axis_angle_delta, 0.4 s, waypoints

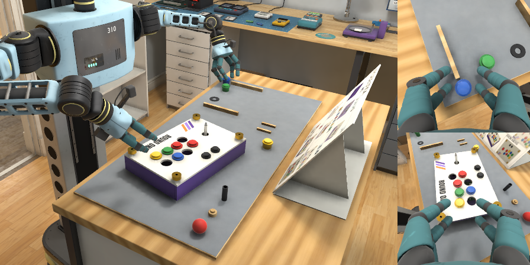R 454 -164 150, 16 68 -71, 97 -23 0, 44, tips 18 -30 131, 19 30 131, -19 30 131, -19 -30 131. L 252 520 48, 51 -12 -85, -22 -97 0, 46, tips 19 31 131, 19 -31 131, -19 -31 131, -19 30 131. Base. Camera 1082 -743 679, -52 68 -52, 78 63 3

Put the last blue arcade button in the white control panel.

right position: 0.1 -0.1 0.0; gripper: 4.4; index: 0.0 0.0 0.0; ring: 0.0 0.1 -0.1
left position: 0.0 0.0 -0.4; rotation: 0.06 -0.21 -0.98 0.6; gripper: 3.6; thumb: 0.0 -0.5 0.0; index: 0.0 0.5 0.0; middle: 0.0 0.5 0.0; ring: 0.0 -0.5 0.0
base: 0.0 0.0 0.0
